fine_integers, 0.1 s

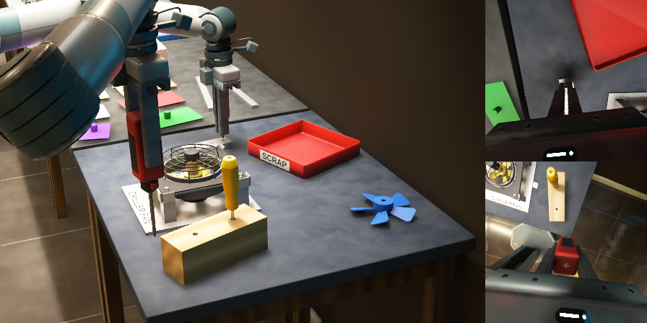R 368 -332 277, 1 0 -100, 17 -99 0, 42. L 679 240 48, 0 0 -100, 12 -99 0, 8. Base. Camera 139 -1435 777, 30 86 -42, 94 -35 -3
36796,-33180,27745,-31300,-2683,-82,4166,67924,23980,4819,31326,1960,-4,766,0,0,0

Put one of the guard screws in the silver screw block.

36795,-33179,27851,-31298,-2684,-83,3136,67936,23974,4702,31325,1961,-6,0,-1,-2,1
